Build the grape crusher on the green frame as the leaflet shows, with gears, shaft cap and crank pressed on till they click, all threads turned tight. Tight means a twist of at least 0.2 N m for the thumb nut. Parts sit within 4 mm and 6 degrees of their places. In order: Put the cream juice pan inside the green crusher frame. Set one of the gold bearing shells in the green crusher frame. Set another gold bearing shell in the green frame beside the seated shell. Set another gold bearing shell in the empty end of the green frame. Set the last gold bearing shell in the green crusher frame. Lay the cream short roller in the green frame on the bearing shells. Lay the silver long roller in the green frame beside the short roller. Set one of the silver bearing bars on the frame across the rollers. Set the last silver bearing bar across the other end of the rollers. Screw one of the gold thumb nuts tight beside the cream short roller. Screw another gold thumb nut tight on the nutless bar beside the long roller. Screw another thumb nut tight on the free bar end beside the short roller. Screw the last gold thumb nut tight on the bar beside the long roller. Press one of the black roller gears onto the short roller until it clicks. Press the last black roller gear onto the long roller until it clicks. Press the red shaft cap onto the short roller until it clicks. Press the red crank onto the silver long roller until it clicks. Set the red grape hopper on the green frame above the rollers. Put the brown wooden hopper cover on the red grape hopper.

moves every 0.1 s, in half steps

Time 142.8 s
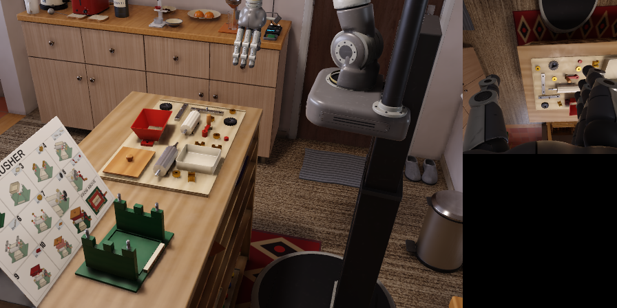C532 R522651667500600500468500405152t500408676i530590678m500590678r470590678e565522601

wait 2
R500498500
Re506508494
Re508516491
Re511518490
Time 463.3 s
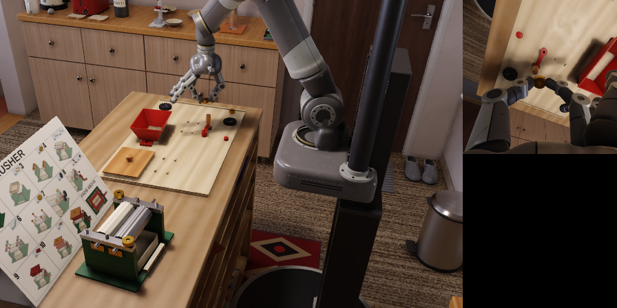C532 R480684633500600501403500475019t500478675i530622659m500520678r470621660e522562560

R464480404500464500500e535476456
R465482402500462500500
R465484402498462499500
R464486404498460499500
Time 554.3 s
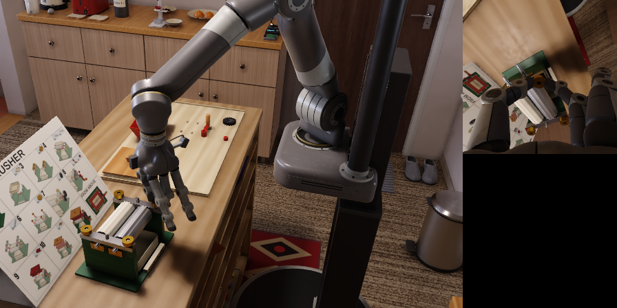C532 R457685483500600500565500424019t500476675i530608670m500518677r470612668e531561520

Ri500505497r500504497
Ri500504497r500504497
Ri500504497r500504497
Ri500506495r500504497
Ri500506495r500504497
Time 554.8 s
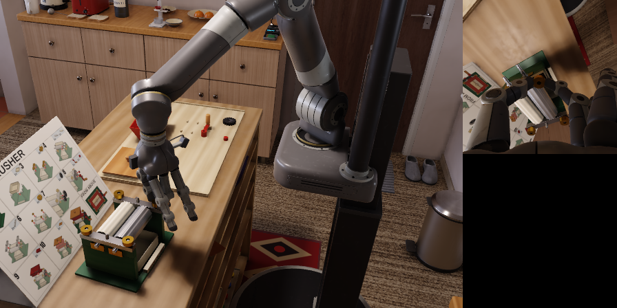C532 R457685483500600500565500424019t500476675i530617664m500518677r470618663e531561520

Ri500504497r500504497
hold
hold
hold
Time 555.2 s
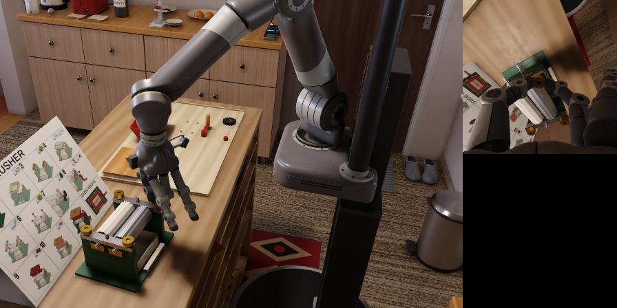C532 R457685483500600500565500424019t500476675i530620661m500518677r470621660e531561520

R500498500500528500500e507502488
R500498500500560500500
R500500500500584500500
R500500500500600500500
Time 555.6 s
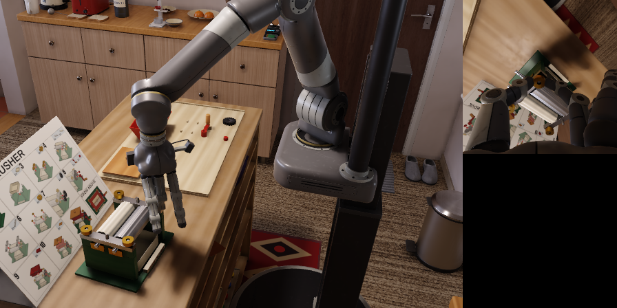C532 R457685483500600500529500404019t500476675i530621660m500518677r470622660e533562517

R500498500500606500500
R500498500500606500500e512506472
R498500499500606500500
R498498499500604500500
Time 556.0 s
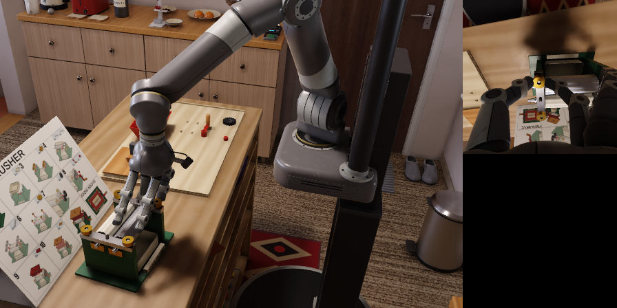C532 R457685483500600500459500409019t500476675i530621660m500518678r470622660e535563512

R498498499500604500500
R498500499500606500500e514508469
R498498499500608500500
R498498499500608500500
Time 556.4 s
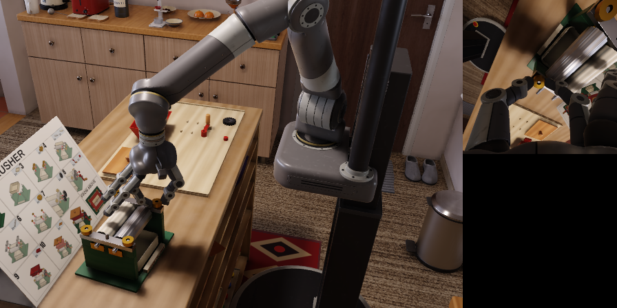C532 R456685483500600500402500479019t500476675i530621660m500518678r470622660e538565506

R498500499500610500500e517514464
R498498499500612500500
R498498499500612500500e518520457
R498500499500610500500
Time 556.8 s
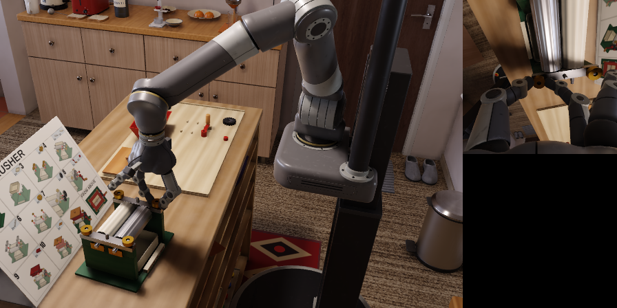C532 R456685483500600500421500561019t500476675i530621660m500518678r470622660e542568497

R500498500500610500500
R500498500500612500500e520530451
R499500502500612500500
R500500500500610500500
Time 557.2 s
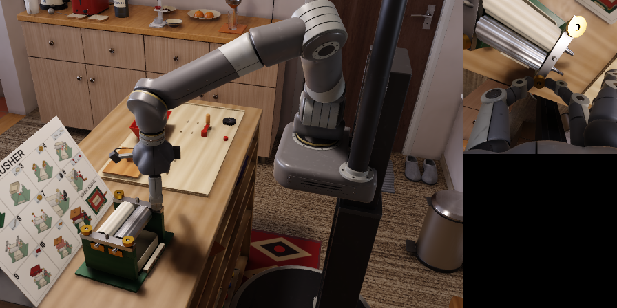C532 R457685484500600500495500600019t500477675i530621660m500519678r470622660e546575487

R500498500500610500500e519546444
R499498502500610500500
R500500500500612500500
R499500502500612500500
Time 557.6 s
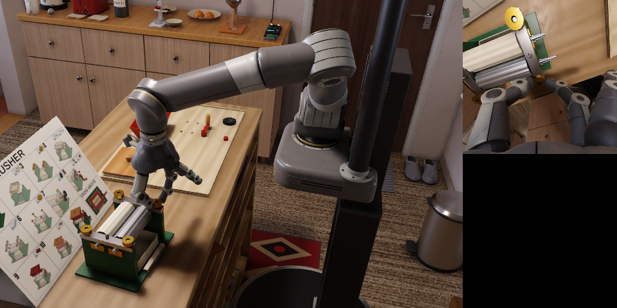C532 R457685483500600500564500577019t500477675i530621660m500519678r470622660e551586474

R499498502500598500500
R500498500500580500500
R499500502500552500500
R499500502500520500500
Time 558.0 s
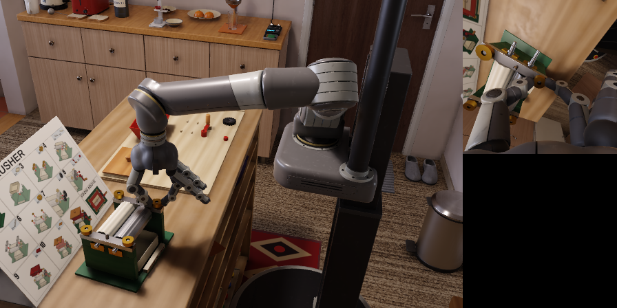C532 R457685483500600500599500515019t500477675i530621660m500519678r470622660e553596467

R499498502
R499498502498500499500
hold
Rt500517493i500504496m500474488r500504496
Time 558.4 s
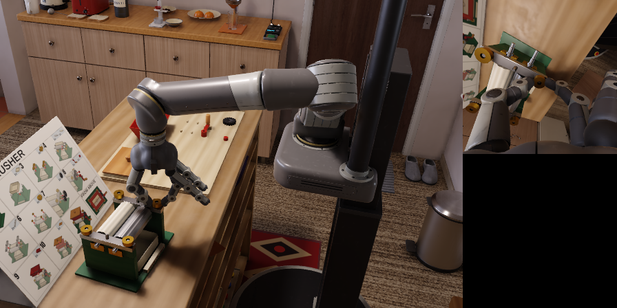C532 R457685483500600499599500513019t500477675i530621660m500519678r470622660e552596467

Rt500508497i500502498m500487495r500502498
Rt500499500i500499501m500500501r500499501
Rt500498500i500498502m500501500r500498502
Rt500497500m500502500
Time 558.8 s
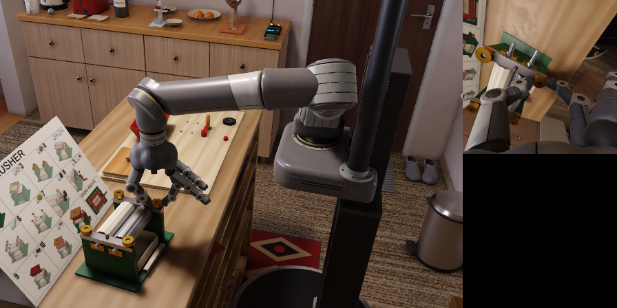C532 R457685483500600499599500514023t500475675i530622659m500521679r470622659e552596467

Rt500496500m500503499
Rt500493500i500501499m500508499r500501499
Rt500496500i500502498
Ri500503497m500505500r500502498
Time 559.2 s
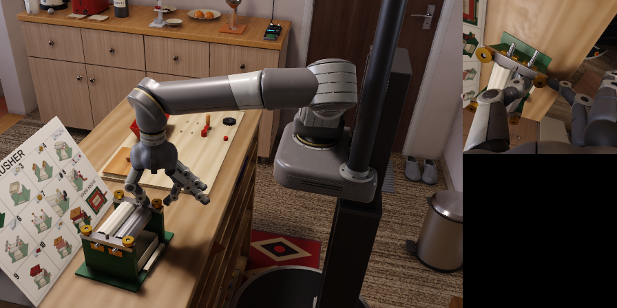C532 R457685483500600499599500514034t500470675i530621661m500527678r470622659e552596467

Rt500499500i500504496r500502498
hold
Ri500505496
Ri500503497
R501498503500482500500i500504496
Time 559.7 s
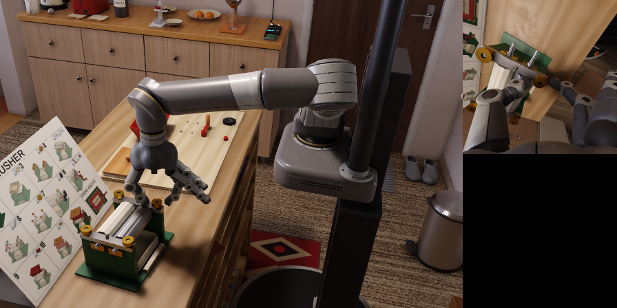C532 R457685483500600499599500514036t500469675i530623659m500529678r470624657e552596467

R499496502500454500500t500499501i500502498
R499496502500426500500
R500496500500402500500
R500496500500392500500
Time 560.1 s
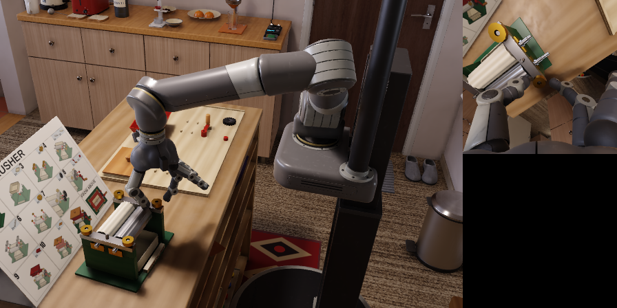C532 R457684484501600500578500563037t500468676i530625657m500529678r470624657e551586474

R498496499499390502500e489450549
R498498499499390502500
R500500500502388501500
R500498500500388500500
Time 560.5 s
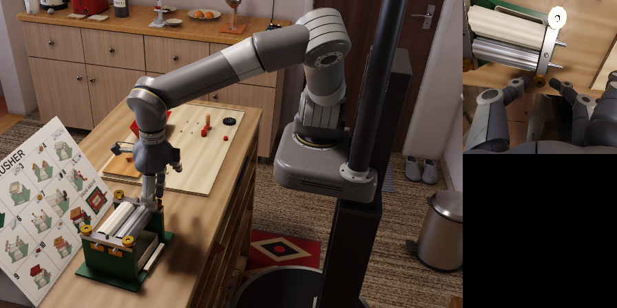C532 R457684484500600500502500600037t500468676i530625657m500529678r470624657e547575486

R498498499500390500500
R498500499500390500500
R501500498500390500500e483474544
R500498500499390502500
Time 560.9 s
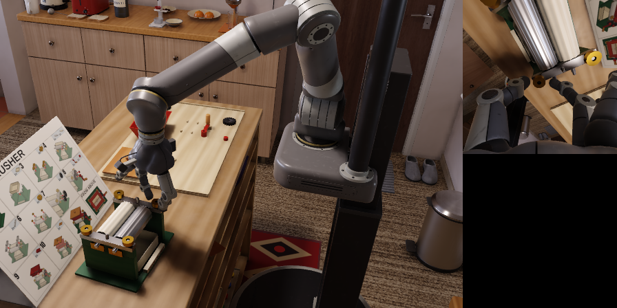C532 R456684483500600500425500566037t500468676i530625657m500529678r470624657e542568497

R500498500500390500500
R500500500500390500500e482486534
R498500499500388500500
R501500498500390500500
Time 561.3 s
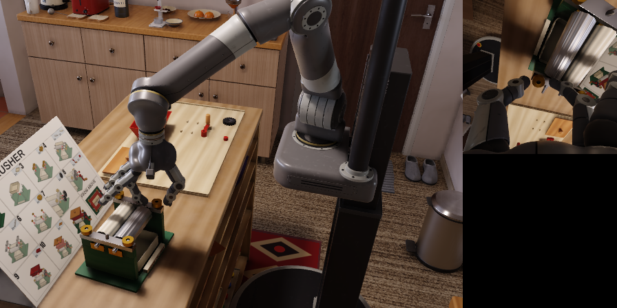C532 R456684483500600500401500486037t500468676i530625657m500529678r470624657e538565505

R500498500500394500500
R502500501500396500500e488494523
R501500498500394500500
R503500499500394500500
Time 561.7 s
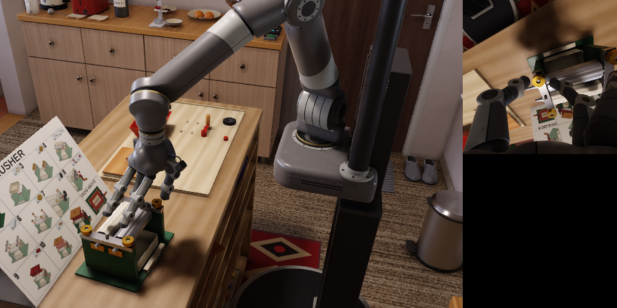C532 R456684483500600500444500417037t500468676i530625657m500529678r470624657e535563512

R502498501500396500500
R502500501500394500500
R500502500500394500500e491500515
R500502500500400500500
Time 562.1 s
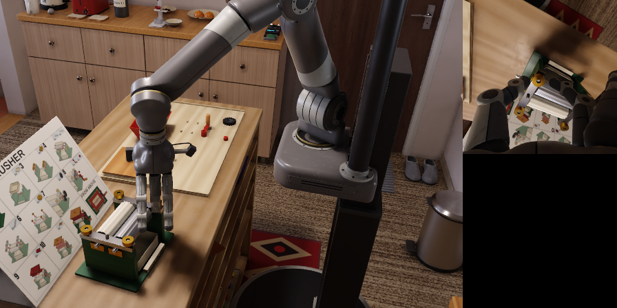C532 R457684483500600500523500403037t500468676i530625657m500529678r470624657e533562517

R502504501500416500500
R501506503500438500500
R500504500500468500500
hold
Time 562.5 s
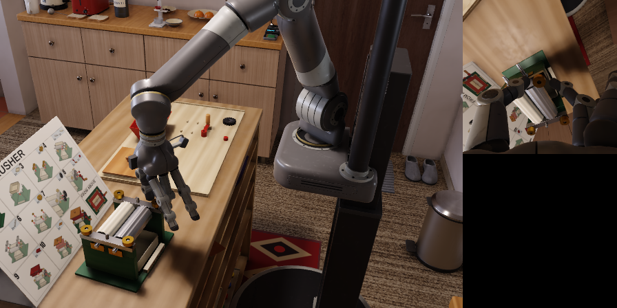C532 R457685483500600500565500424037t500468676i530625657m500529678r470624657e531562519

R500500500500500500500
hold
hold
R502500501t500506499m500495500
R502500504
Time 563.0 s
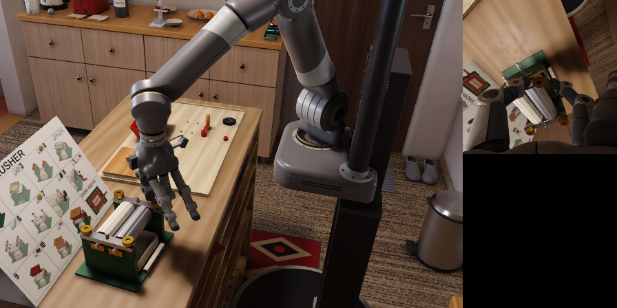C532 R457685483500600500566500425036t500469676i530625657m500528678r470624657e531562519

Rt500506499
Rt500505500m500495500
Rt500504500m500495500
Rt500504500
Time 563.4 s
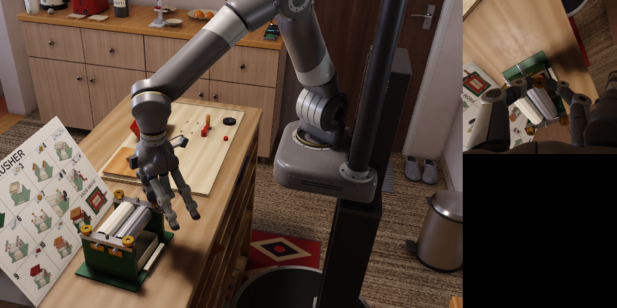C532 R457685483500600500566500424024t500475676i530625657m500522678r470624657e531562520

Rt500499500m500499500
Rt500506498i500497503m500490497r500498502
Rt500514495i500493506m500479492r500493506
Rt500520492i500493506m500472487r500493506
Ri500492506r500492506
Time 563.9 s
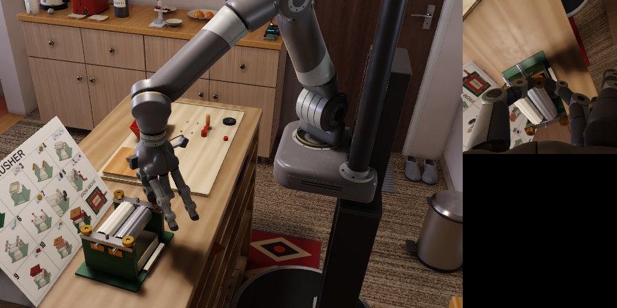C532 R457685483500600500566500425019t500477675i530619661m500519678r470619662e531562520

Rt500519493i500492506m500473488r500492506
Ri500509493r500508493
Ri500510492
Ri500508493
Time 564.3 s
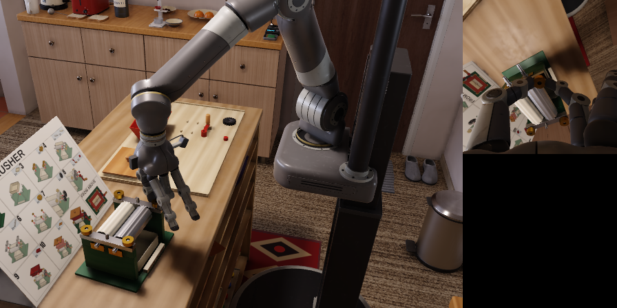C532 R457685483500600500566500425019t500477675i530624658m500519677r470623658e531562520

Ri500504496r500505496
hold
Ri500502498
hold
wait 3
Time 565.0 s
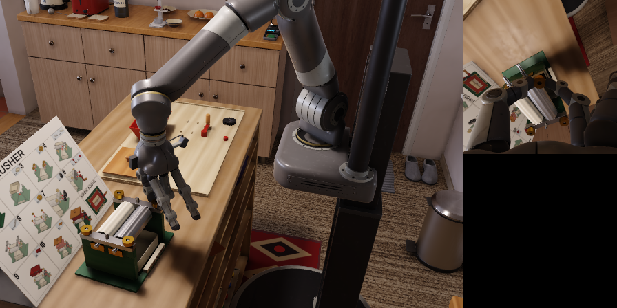C532 R457685483500600500566500425019t500477675i530626655m500519677r470626655e531562520

R501498498500528500500
R501498498500560500500
R501498498500584500500
R501498498500600500500e513502475
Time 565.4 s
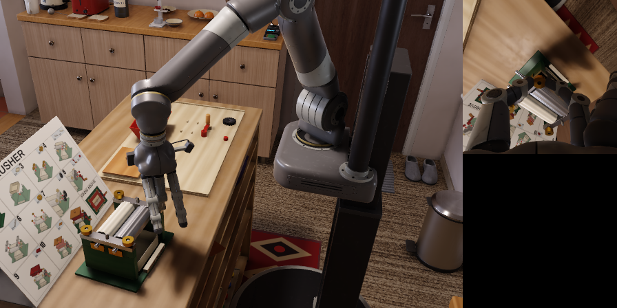C532 R457685483500600500530500405019t500477675i530626655m500519677r470626655e532562518

R499498497500606500500
R499498497500606500500
R499498497500606500500
R498498499500606500500e515508471
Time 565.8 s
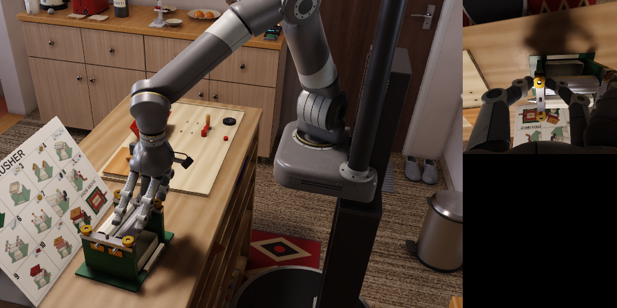C532 R457685483500600500450500413019t500477676i530626655m500519677r470626655e535563512

R498498499500606500500
R498498499500606500500
R497498498500608500500
R497498498500610500500e517512464
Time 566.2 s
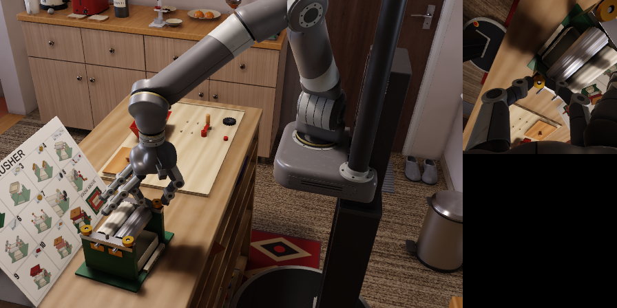C532 R457685483500600500405500468019t500477676i530626655m500519677r470626655e538565506

R498498499500610500500
R497498501500612500500
R497498501500612500500e518518457
R497498501500610500500
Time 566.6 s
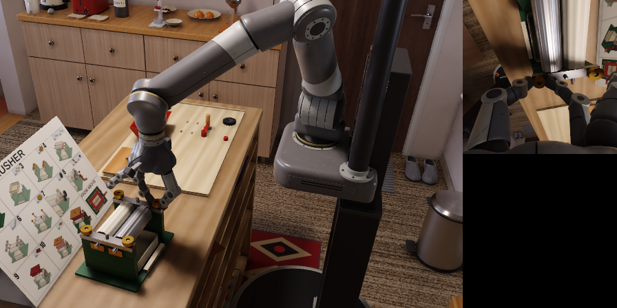C532 R457685483501600500414501551019t500477676i530626655m500519677r470626655e542568497

R497498501502612501500
R497498501502612501500e521530449
R499498502500612500500
R499498502500612500500e520540447
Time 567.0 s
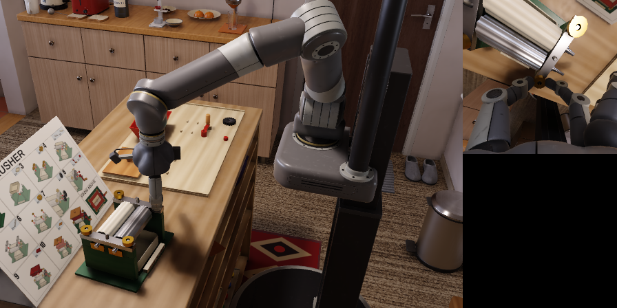C532 R457685483500600500495500600019t500477676i530626655m500519678r470626655e546575487

R498498503500610500500
R499498502500612500500
R501498503500612500500
R501498503500612500500e515564444
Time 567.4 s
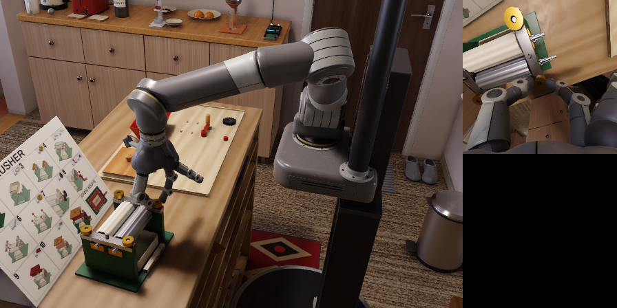C532 R457685483500600499573500569019t500477676i530626655m500519678r470626655e550585475

R501498503500600500500
R501498503502580501500
R501498503501552498500
hold
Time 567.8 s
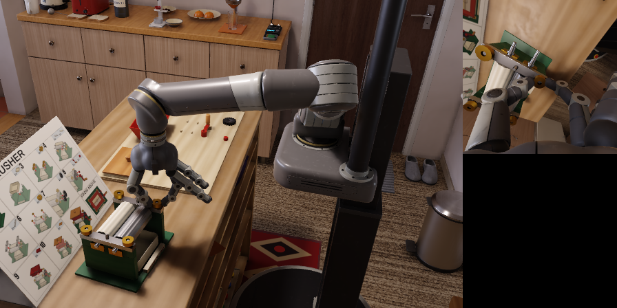C532 R457685483500600500599500514019t500477676i530626655m500519678r470626655e552597466

R500498504500504500500
hold
Rt500518493m500474488r500500499
Rt500509497m500487495
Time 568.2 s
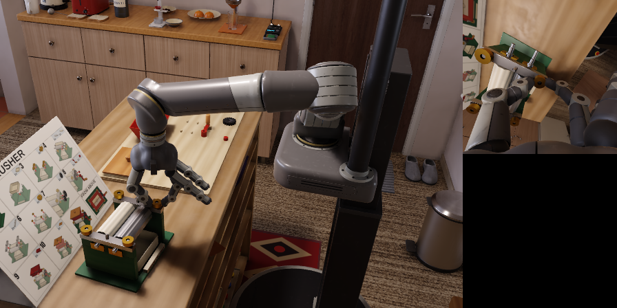C532 R457685483500600500599500512019t500477676i530626655m500519678r470626656e552597466

Rt500499500m500500501r500501500
Rt500498500m500501500r500499502
R501498503t500497500m500502500r500497503
Rt500497500m500503499r500499501
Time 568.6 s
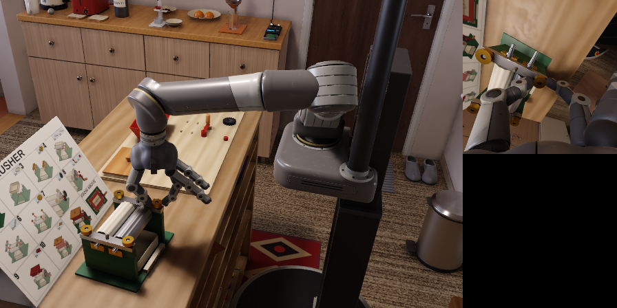C532 R457685483500600500599500512023t500475676i530626655m500521679r470626656e552597466

Rt500493500m500508500r500501499
Rt500492500i500499501m500507500r500502499
Rt500492500
Rr500499501
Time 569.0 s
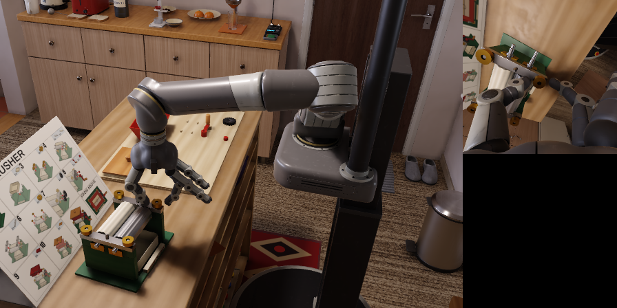C532 R457685484500600500599500512036t500469676i530626656m500528678r470626655e552597466

Ri500499501
hold
R500500500
R500498500500482500500r500502498
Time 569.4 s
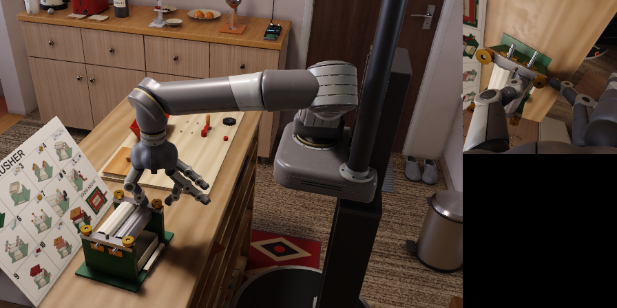C532 R457685484500600500599500514040t500466676i530625657m500529678r470623659e552597466

R500496500500456500500t500500501
R499496502500430500500t500502501
R497496501500408500500t500503500
R498496499500398500500r500503497
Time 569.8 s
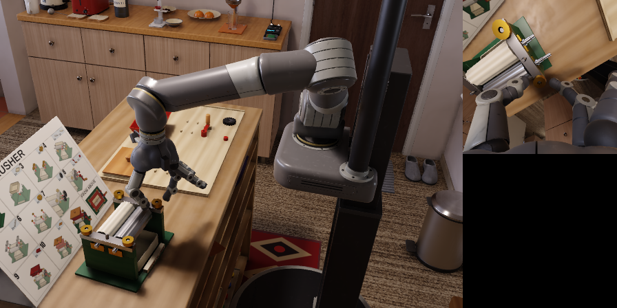C532 R457684484500600500574500568039t500467676i530625657m500529678r470623659e551588473

R501498498500396500500
R500498500500396500500
R500498500500396500500
R500498500500396500500
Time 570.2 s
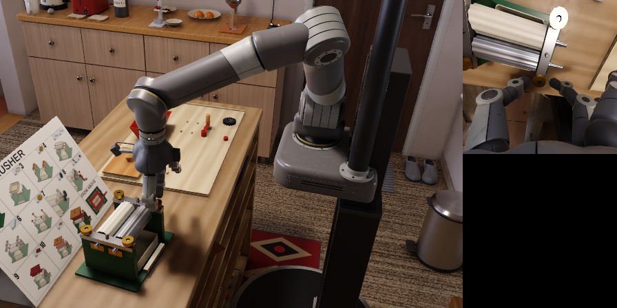C532 R457684483500600500511500599038t500468676i530625657m500529678r470622659e547576485

R500498500500398500500e484468546
R498498499499398502500
R498500499500396500500
R499500502500396500500
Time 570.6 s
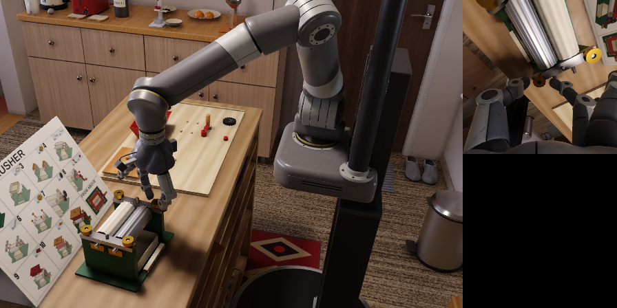C532 R456684483500600500428500570038t500468676i530625657m500529678r470622659e543569496

R498500499498396499500e483482536
R501498498498396499500
R500498500500396500500
R500500500500396500500
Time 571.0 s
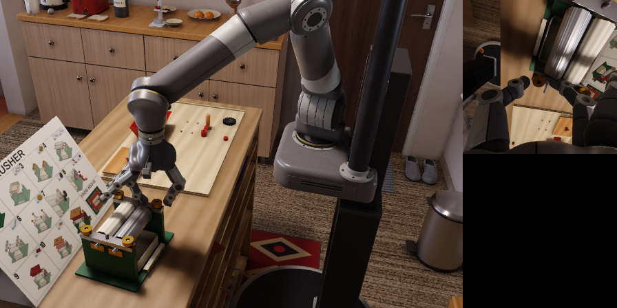C532 R456684483500600500400500495038t500468676i530625657m500529678r470622659e539565504

R500500500500396500500
R500500500500396500500e490492524
R501500498500396500500
R501504498500408500500
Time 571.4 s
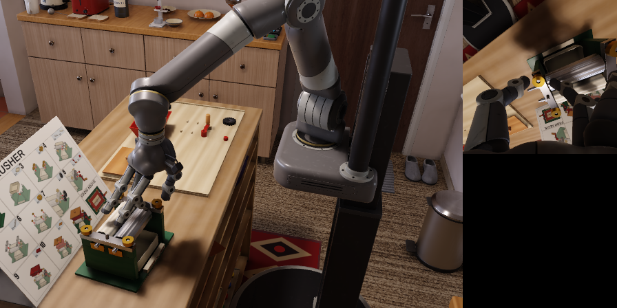C532 R456684483500600500434500425038t500468676i530625657m500529678r470622659e536563510

R500506500500426500500
R502506501500452500500
hold
R500500500500498500500
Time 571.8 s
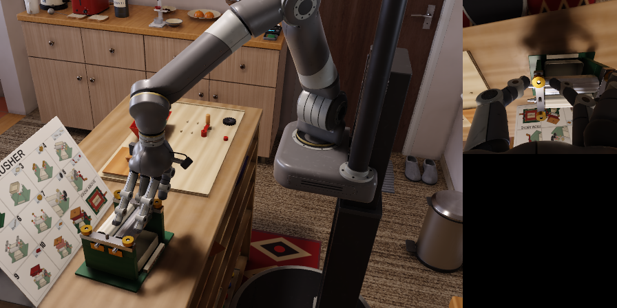C532 R456685483500600500459500409038t500468676i530625657m500529678r470622659e534563513

hold
Rt500501500m500499500r500502498
R502498501t500505500m500495500
hold
R502500501t500505500m500495500r500503497
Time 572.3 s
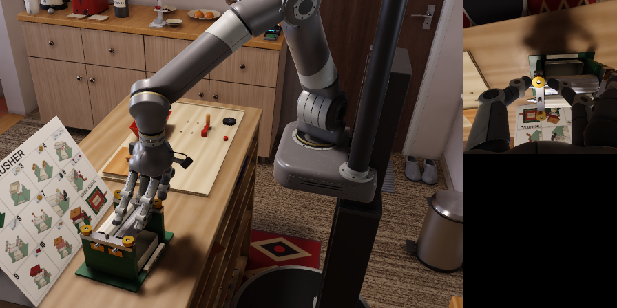C532 R457685483500600500458500409030t500472676i530625657m500525678r470621660e534563513

Rt500505500m500495500
Rt500505500m500495500
Rt500500499m500495500
Rt500499500m500494500
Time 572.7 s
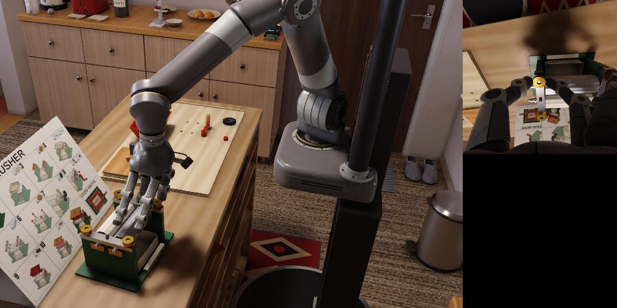C532 R457685483500600500458500409023t500474676i530625657m500520679r470621660e534563513

Rt500505499i500499501m500494498
Rt500513496i500494505m500485493r500500499
Rt500520493i500493506m500476488r500497503
Rt500521492i500492506m500473487r500494505
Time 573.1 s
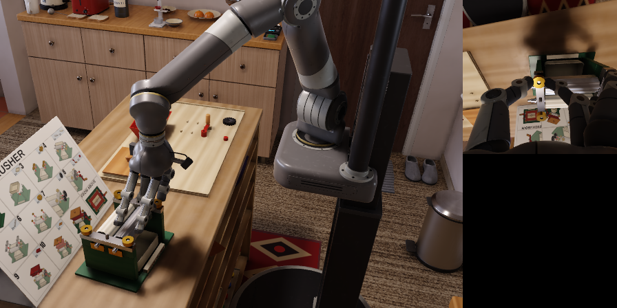C532 R457685483500600500458500409020t500476676i530620661m500518678r470618663e534563513

Ri500492506r500494505
Ri500499501r500498501
R500498500i500509493r500504497
Ri500510492r500506495
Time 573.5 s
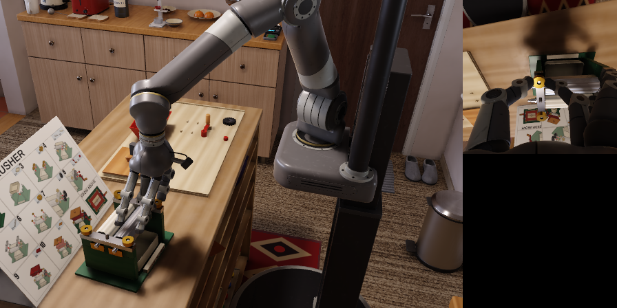C532 R457685483500600500458500409019t500476676i530621661m500518677r470617664e534563513

Ri500508493r500507494
hold
Rr500504497
hold
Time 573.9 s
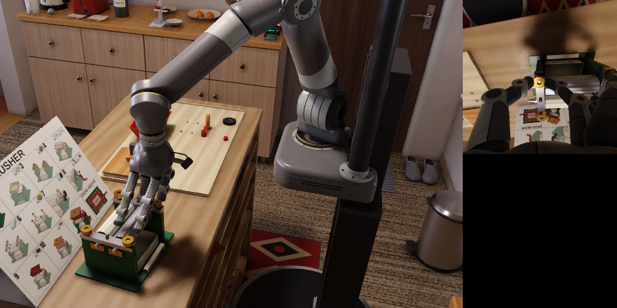C532 R457685483500600500458500409019t500476676i530626656m500518677r470617664e534563513

hold
hold
hold
R500498500500526500500
R500498500500558500500e510502483
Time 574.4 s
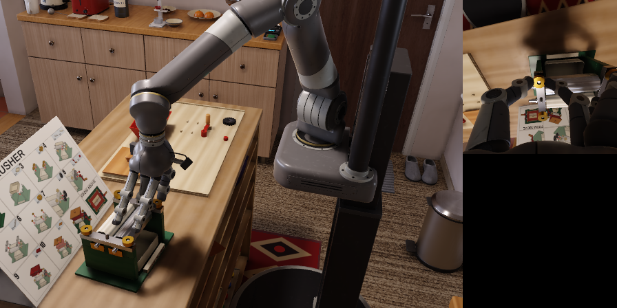C532 R457685483500600500451500413019t500476676i530626656m500518677r470620662e535563512

R500498500500582500500
R500498500500598500500
R500498500500606500500e515508471
R500498500500606500500
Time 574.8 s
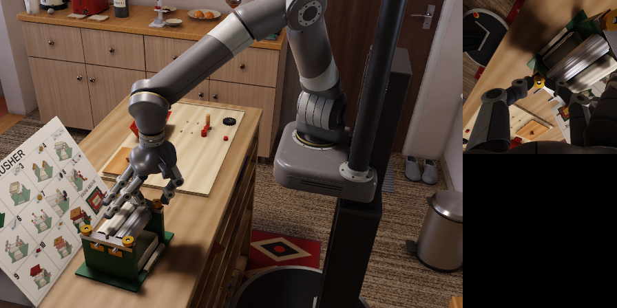C532 R456685483500600500410500457019t500476676i530626656m500518677r470620661e537564507

R500498500500604500500
R500498500500606500500e517514464
R500498500500606500500
R501498498500606500500
